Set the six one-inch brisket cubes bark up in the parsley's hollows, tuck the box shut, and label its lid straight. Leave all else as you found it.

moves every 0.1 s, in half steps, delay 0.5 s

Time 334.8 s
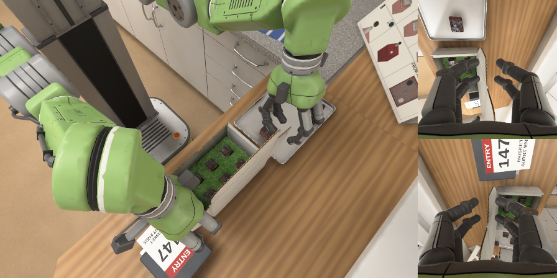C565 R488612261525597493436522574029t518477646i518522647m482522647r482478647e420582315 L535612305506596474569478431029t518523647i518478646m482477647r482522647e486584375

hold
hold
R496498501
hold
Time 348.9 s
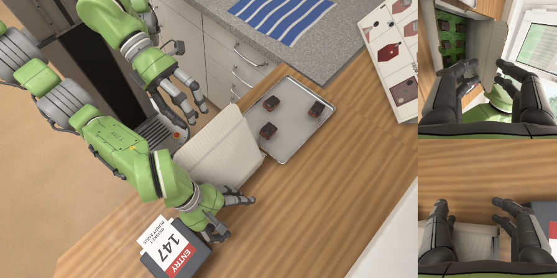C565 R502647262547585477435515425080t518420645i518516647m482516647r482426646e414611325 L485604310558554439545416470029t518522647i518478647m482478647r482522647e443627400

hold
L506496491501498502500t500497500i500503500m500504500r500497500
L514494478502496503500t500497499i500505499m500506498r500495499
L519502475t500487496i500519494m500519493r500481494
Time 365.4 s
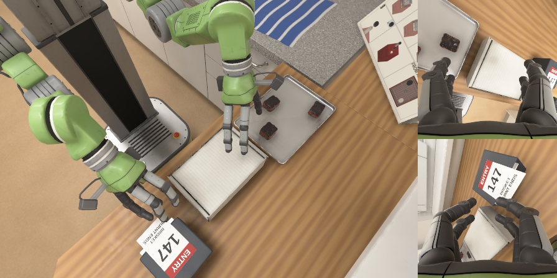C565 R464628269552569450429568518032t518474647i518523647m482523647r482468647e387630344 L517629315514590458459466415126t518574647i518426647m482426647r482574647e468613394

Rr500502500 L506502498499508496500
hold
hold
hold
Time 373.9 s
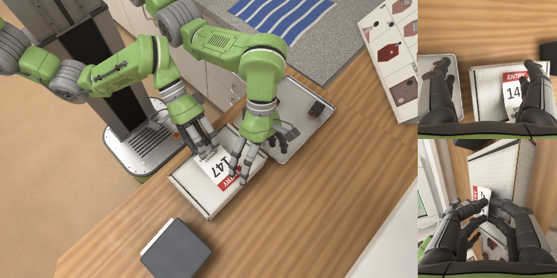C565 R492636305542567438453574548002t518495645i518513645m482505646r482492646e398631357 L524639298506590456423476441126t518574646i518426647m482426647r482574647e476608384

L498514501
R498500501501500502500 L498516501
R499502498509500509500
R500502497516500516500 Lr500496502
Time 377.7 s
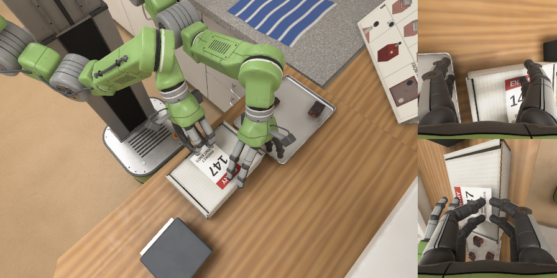C565 R487638309526588459438547562005t518490645i518511645m482512645r482488646e406622353 L523645297504589454423474442126t518574646i518426647m482426647r482574646e475610384

hold
R502502499 Lr500484505
hold
R500500500
hold
Lr500483505
R496500498t500497500i500504500m500504500r500496500
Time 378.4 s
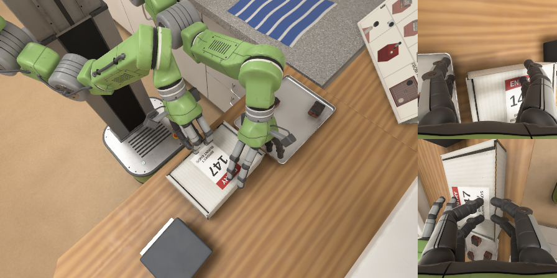C565 R485638310526588459438547562011t518486646i518513646m482514646r482486646e406622353 L523645297504589454423473442126t518574646i518426647m482426647r482574646e475610384

R480494482t500491500i500509500m500509500r500491500
R460492464i500509500
R442502445
R438520439
R455536453 L500508503504496495500
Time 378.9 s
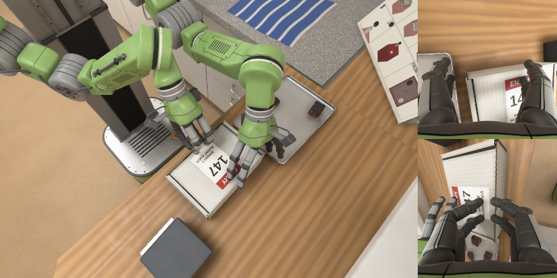C565 R486638310526588459438547562011t518486646i518513646m482514646r482486646e406622353 L523645297504589454423473442126t518574646i518426647m482426647r482574646e475610384

R480542475 L500506503
R496536491 L499502506504494495500
R503526498 L497500509
R501518502r500499501 L487502519
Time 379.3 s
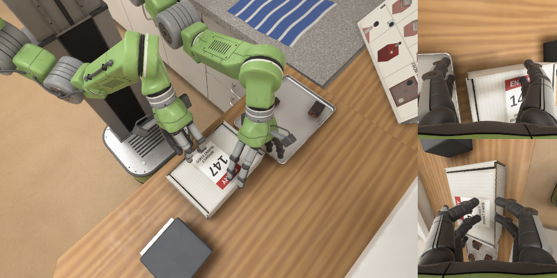C565 R479637304526588459438547562028t518478646i518522646m482522646r482478646e401623351 L523645297504589454423473442126t518574646i518426647m482426647r482574646e475610384

Rr500499502 L475506527503498498500r500488504
L467510533r500491503
Rr500500503 L463512538r500494502
L459512543r500495501
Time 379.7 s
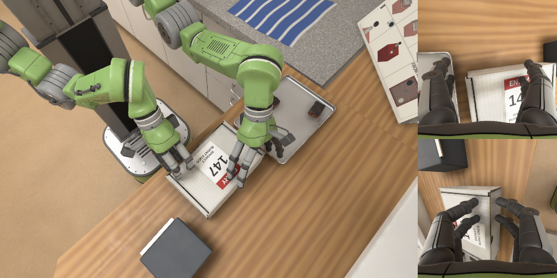C565 R473644297526588459438548562030t518477646i518523647m482523646r482478646e396627350 L522644297505589455424474440126t518574646i518426647m482426647r482573647e475611385

L457512543r500496501
Rr500500503 L455512541r500497501
L456510538r500498501
L463508524r500499501
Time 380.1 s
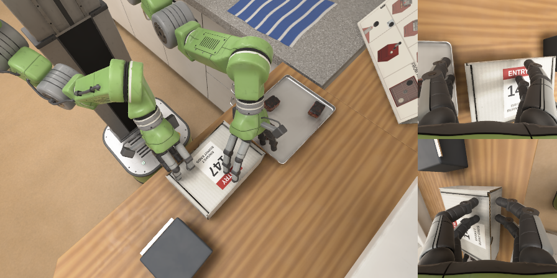C565 R473645297527587459439549562030t518477646i518523647m482523646r482477645e395628351 L518643302507589455425474439126t518574646i518426647m482426647r482567649e471614388

L473506504503502498500r500499500
L491504480505502497500r500499500
L509502464507502495500r500500499
Rr500500502 L530500455508500494500r500501500
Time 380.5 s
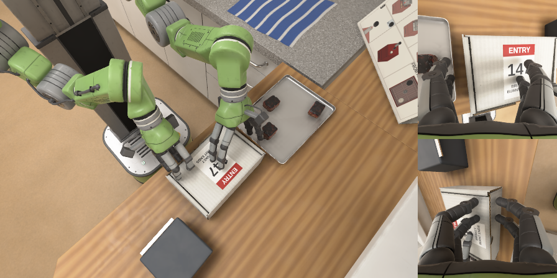C565 R473644297528587459439549562030t518477646i518523647m482523646r482477646e395628351 L510644310507589455425475438126t518574646i518426647m482426647r482569649e465619396

L542498451507500493500
L546496454507500493500r500499501
L546494458506500491500
L548494467506498491500
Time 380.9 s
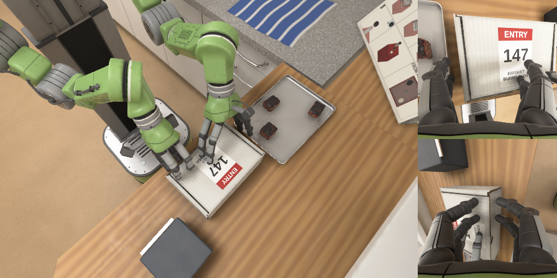C565 R473644297528587459439549562030t518477646i518523647m482523646r482477647e395628351 L504644312507589456425476439126t518574646i518426647m482426647r482570648e462621398

Rr500499502 L546494478506498491500
L539494500506500491500
L528496522507500493500r500495502
Rr500498502 L509498538507498493500
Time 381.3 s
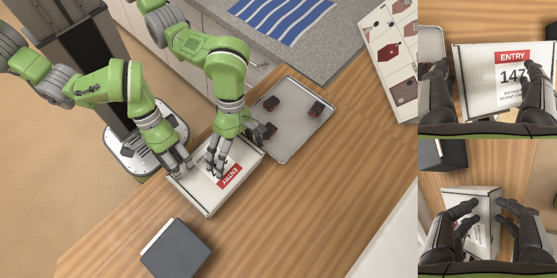C565 R473644297528587459439549562030t518477646i518523647m482523646r482477647e395628351 L511644303510591460424481438126t518574646i518426647m482426647r482575646e467614388

L489500544r500494502
L472502547502500496500
L460504547
L453506545
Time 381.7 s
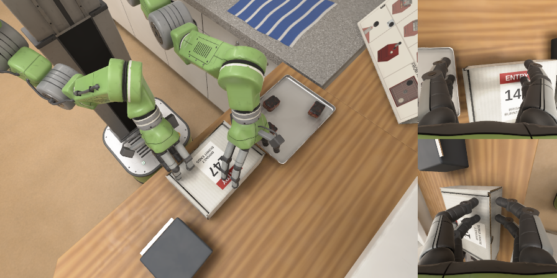C565 R473644297528587459439549562030t518477646i518523647m482523646r482478646e395628351 L520642298515592464423488438126t518574646i518426647m482426647r482576646e471609382

L453506545r500496501
R502514499r500498502 L458502541
R502506499 L465492537r500497501
R499486498 L483470529
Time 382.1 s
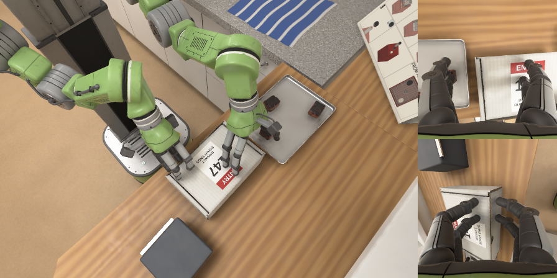C565 R473644297528587459439549562030t518477646i518523647m482523646r482477646e395628351 L519641307518592466423492437126t518574646i518426647m482426647r482574647e469612388

R495464496 L505444521r500501500
R490440490 L529426524500500503500r500503499
R483428483r500501498 L542420529498500504500r500503499
R478420462r500502498 L543428531r500503499
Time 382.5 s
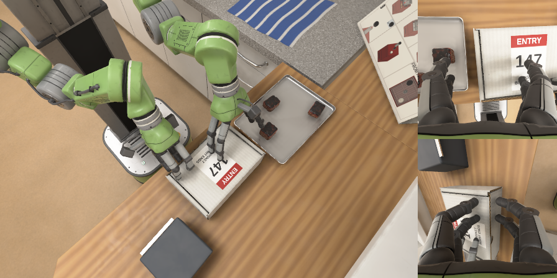C565 R473644297528587459439549562030t518477646i518523647m482523646r482477647e395628351 L510641316519592466423492437126t518574646i518426647m482426647r482572647e462617396

R476414441 L537440525498500501500
R478422437 L526462516
R482434447 L516476509
R486454463 L506488505500500500500
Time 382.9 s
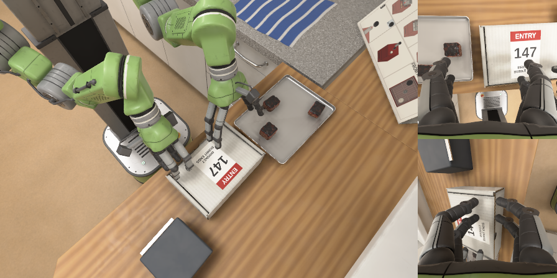C565 R472638295526588460438547562030t518477646i518523647m482523646r482475648e397625349 L511632321518592466423492437126t518574646i518426647m482426647r482571647e462613398

R490472478
R494488492
R497494500 L497500502
hold
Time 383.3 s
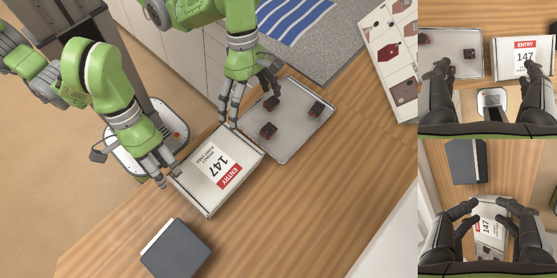C565 R468621285526588460438547562030t518477646i518523647m482523646r482477646e401615342 L519620326517592465423490437126t518574646i518426647m482426647r482574647e468606397

hold
hold
hold
hold
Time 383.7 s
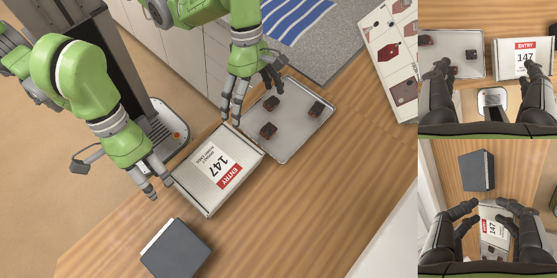C565 R466615279526588460438547562030t518477646i518523647m482523646r482477646e402610339 L520618327516592465423490437126t518574646i518426647m482426647r482574647e469604397

R498498504
hold
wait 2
R486486508t500494500i500506500m500506500r500494500 L495482511
R473474514t500488500i500512500m500512500r500488500 L490464521
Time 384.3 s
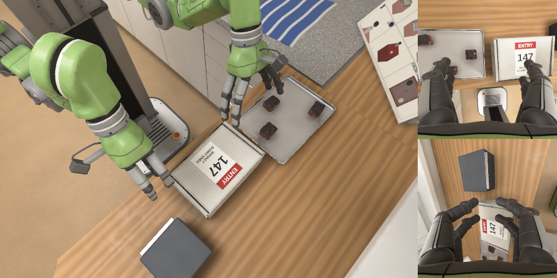C565 R466615279526588460438547562030t518477646i518523647m482523646r482477646e402610339 L520618327516592465423490437126t518574646i518426647m482426647r482574647e469605397

R465466517t500484500i500517500m500517500r500483500 L487454526
R465466517t500482500i500518500m500519500r500481500 L485456528
R467468516t500482500i500519500m500519500r500481500e481474511 L487456526e498486504
R470470513t500482500i500519500m500519500r500481500 L490460524
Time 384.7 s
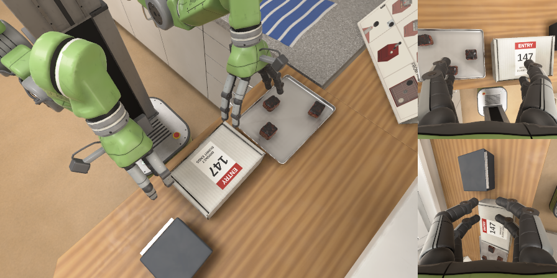C565 R466615280526588460438547562030t518477646i518523647m482523646r482477646e402610339 L520618327516592465423490437126t518574646i518426647m482426647r482574647e469605397

R478476510t500482500i500519500m500519500r500481500 L494468519
R484484509t500485501i500519500m500519500r500481500 L495480513
Rt500482500i500519500m500519500r500481500 L496488508
R495496503i500513499
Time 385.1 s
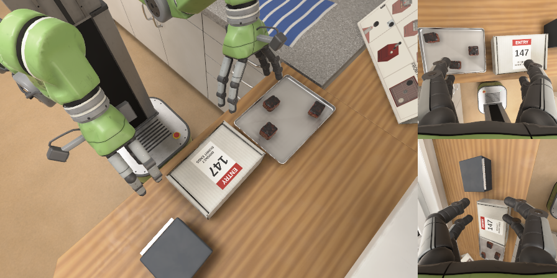C565 R459608283526588459438548562066t518458646i518541647m482541647r482459647e399608341 L518609332517592465423490437126t518574646i518426647m482426647r482574647e468600399

hold
R498498501
hold
hold
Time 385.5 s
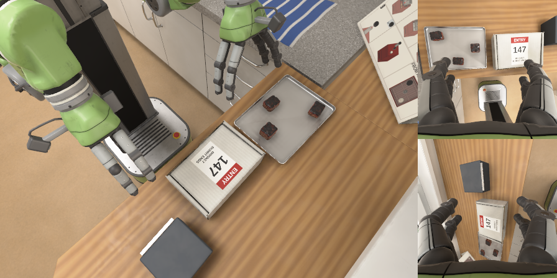C565 R455603285526588459438547562111t518437647i518564647m482564647r482436647e396604343 L517604336517592465423490437126t518574646i518426647m482426647r482574647e467597400

hold
hold
hold
hold
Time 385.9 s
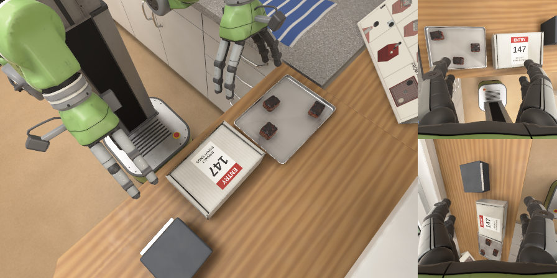C565 R455603285526588459438547562126t518426647i518574646m482574647r482426647e395603343 L517603336516592465423490437126t518574646i518426647m482426647r482574647e467596401

hold
hold
hold
hold
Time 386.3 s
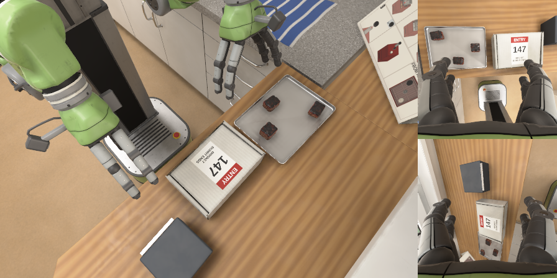C565 R455603285526588459438547562126t518426647i518574646m482574647r482426647e396603343 L517603336516592465423490437126t518574646i518426647m482426647r482574647e467596401

hold
hold
hold
hold
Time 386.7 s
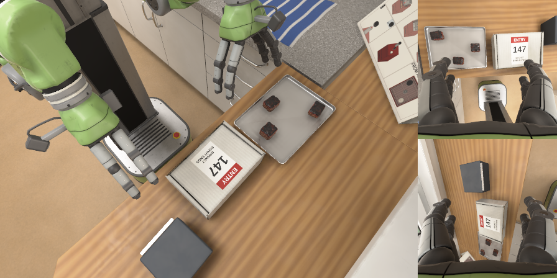C565 R455603285526588459438547562126t518426647i518574646m482574647r482426647e396603343 L517603336516592465423490437126t518574646i518426647m482426647r482574647e467596401

done
